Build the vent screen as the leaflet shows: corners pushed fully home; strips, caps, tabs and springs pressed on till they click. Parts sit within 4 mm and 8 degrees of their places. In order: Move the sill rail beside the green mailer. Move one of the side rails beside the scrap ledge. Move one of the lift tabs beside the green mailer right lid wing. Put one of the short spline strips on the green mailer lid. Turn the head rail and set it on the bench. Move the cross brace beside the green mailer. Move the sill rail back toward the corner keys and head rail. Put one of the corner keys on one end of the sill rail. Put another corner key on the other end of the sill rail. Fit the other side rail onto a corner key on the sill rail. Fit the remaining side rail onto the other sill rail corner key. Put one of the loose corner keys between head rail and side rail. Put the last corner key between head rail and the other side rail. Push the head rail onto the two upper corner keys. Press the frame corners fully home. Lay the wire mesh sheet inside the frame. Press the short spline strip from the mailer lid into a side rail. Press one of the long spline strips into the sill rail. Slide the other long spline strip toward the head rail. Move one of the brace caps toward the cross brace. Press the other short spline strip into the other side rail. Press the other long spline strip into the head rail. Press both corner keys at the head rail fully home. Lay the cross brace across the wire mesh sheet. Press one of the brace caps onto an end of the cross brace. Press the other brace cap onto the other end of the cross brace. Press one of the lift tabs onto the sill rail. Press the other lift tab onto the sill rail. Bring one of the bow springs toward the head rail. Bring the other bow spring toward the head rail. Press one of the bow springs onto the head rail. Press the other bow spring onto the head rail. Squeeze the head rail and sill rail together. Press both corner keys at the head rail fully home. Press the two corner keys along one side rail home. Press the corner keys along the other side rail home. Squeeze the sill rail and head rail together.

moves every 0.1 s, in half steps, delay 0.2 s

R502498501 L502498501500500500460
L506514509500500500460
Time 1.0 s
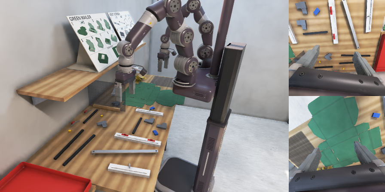C525 R541613604501600500449501414094e580499593 L482602461500600500448500415094e528500487

L511542523500498500460
L514572538500496500480
L517596547500496500500
L520608554500494500500
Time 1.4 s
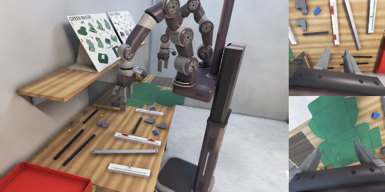C525 R541613604501600500449501414094e580499593 L483610465500600500449500414034e525502487

L521612555500494500500
L520610557500494500500
R504500501 L520608557499494502500
L514592572500492503500
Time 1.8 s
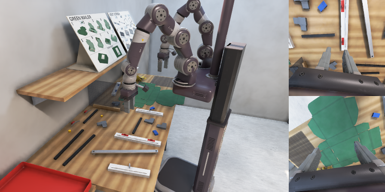C525 R541613604501600500449501414094e580499593 L486634476501600500453500412034e511513486

L506566596502490501500
L498534613500486500500
L496512624499484502500
L499500629500484503500
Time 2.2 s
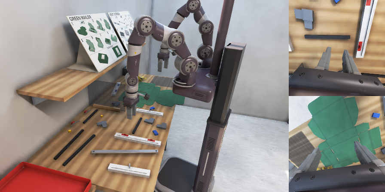C525 R541613604501600500449501414094e580499593 L487649494501600500460500409034e500523497

L509498629502484501500
L526496623498482499500
L538494620495482496500
L559490598490484490500
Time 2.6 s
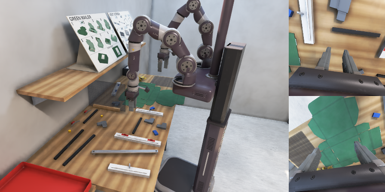C525 R541613604501600500449501414094e580499593 L489649520501600499471500404034e501524518

L587486564481486481500
L605482533475488474500
L607480517471490471500
L588480525473490475500
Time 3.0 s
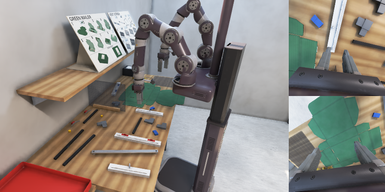C525 R541613604501600500449501414094e580499593 L504647535512598487480489403034e509523536

L560484547478490486500
L508494570488492503500
L451504586502496521500
L415512594512500534500
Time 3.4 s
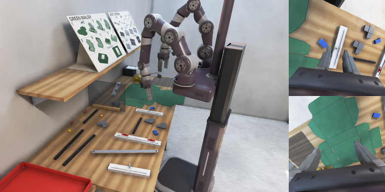C525 R541613604501600500449501414094e580499593 L516644544522594473485476404034e516524548

L403514595516502539500
L400512598515502541500
R501498498 L401510596515502541500
L401508596516502542500
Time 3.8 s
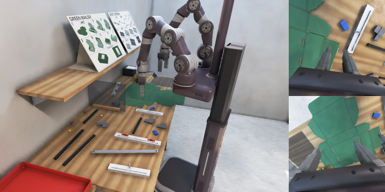C525 R541613604501600500449501414094e580499593 L498647564498598481490481402034e518528554

L400508598515502543500
L400508598514502542500
L401506596515504541500
L401504596516504542500
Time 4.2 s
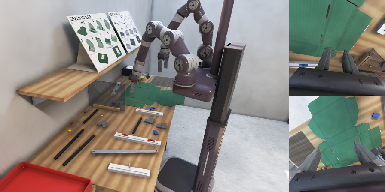C525 R541613604501600500449501414094e580499593 L477649584470595490494487401034e518537560

L400504598515502543500
L406504590515502541500
L418502581513502537500
L438508561510502530500
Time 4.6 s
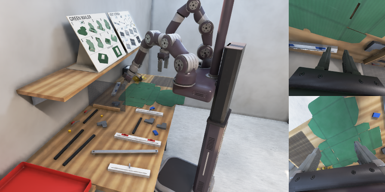C525 R541613604501600500449501414094e580499593 L458651603445584499495495400034e517553566

L457518541507502520500
L477516521506502512500
hold
hold
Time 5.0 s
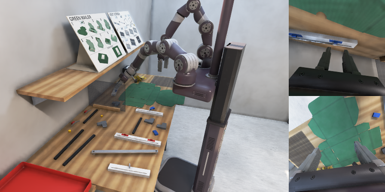C525 R541613604501600500449501414094e580499593 L448655612434575503495499400034e517566568

L498496499
hold
L498502499
L498518499
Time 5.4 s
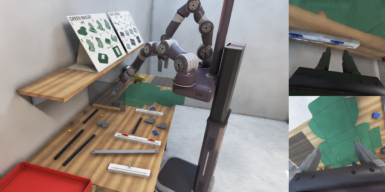C525 R541613604501600500449500414094e580499593 L448655613433574504494500400034e517566568

L497530498
L498528496
L498516499
hold
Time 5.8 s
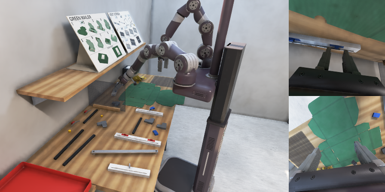C525 R541613604501600500449500414094e580499593 L447660613433575503495500400034e516571568

hold
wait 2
L501498498500502500500
L501498498500502500466
hold
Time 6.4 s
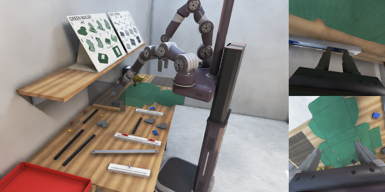C525 R541613604501600500449500414094e580499593 L447660613433574504494500400034e516572568

hold
hold
hold
hold
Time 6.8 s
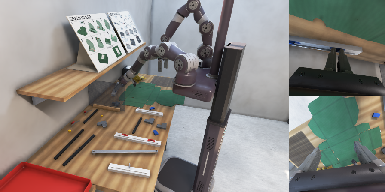C525 R541613604501600500449500414094e580499593 L447660613433574504494500400011e516572568

hold
hold
L502496497
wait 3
R517516510500504500500 L501480498
R537536525500510500500 L502462497
R555554536500514500500 L506446495498500499500
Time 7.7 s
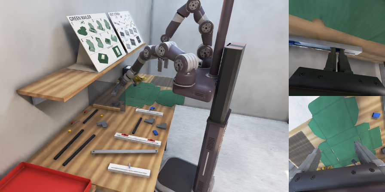C525 R542614605501600500448500415094e580499594 L447659613433574504493500400011e516571568

R565564543502518501500 L513440492498500496500
R565564543502518501500 L526444485497500490500
R559556538503516500500 L541454475496498485500
R547544530501512498500 L552468466494498481500
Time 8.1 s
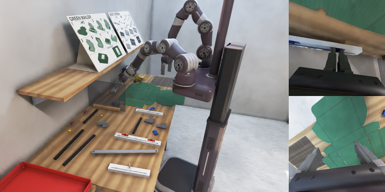C525 R552625612500600499440500420094e576504602 L449649612435576504493499400011e517558567

R535532521501508498500 L559476464493498480500
R519516511 L563482462492500477500
R508504503502502501500 L563486462492500477500
R501498498 L561488461492498477500
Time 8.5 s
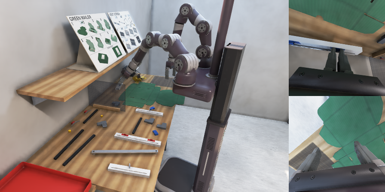C525 R561634618501600499434500425094e574509609 L459644606445584501493496400011e520545565

L564488460492498477500
L564488460492498477500
L563488462492500477500
L565488463492500477500
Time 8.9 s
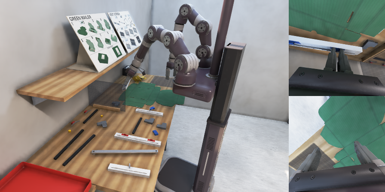C525 R561634618501600500433500425094e574509609 L472641598459591496493492401011e522537562

L566488462492498477500
L565490459492498477500
L564490460493498475500
L564490460493500475500
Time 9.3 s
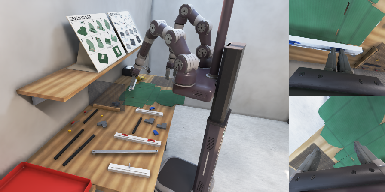C525 R561634618501600500433500426094e574509609 L485639591474596491492488401011e525530559

L565490463493500475500
L566492462491498476500
L566494462491498476500
L566496462492500477500
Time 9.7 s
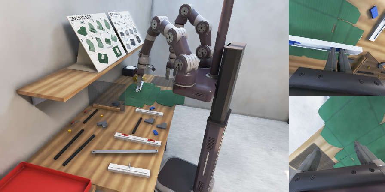C525 R561634618501600500433500426094e574509609 L498638583490599486489485402011e527525557

L563498465495500476500
L557510483501504481500
L547520507510508490500
Re501500498 L526528532517510500500e506510519
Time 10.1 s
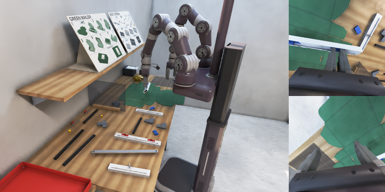C525 R561634618501600500433500426094e574509609 L512638576507598482486483402011e528523556

L507528548522510507500
L505526554523514509500
L511520553520518510500
L515508551520518510500
